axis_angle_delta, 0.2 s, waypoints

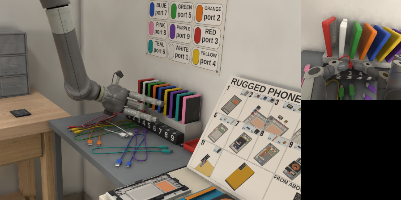R 762 -98 68, 83 -40 -39, -38 -92 13, 12, tips 0 -19 158, 30 123 159, 0 17 160, -30 124 157. Base. Camera -263 -810 473, 80 53 -29, 56 -83 4

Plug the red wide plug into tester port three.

position: 1.0 -0.7 0.5; rotation: 0.91 0.26 -0.33 5.0; gripper: 1.2; thumb: 0.0 0.0 0.0; index: 0.0 0.3 -0.3; middle: 0.0 0.0 0.0; ring: 0.0 0.0 0.0
base: 0.1 0.0 0.0
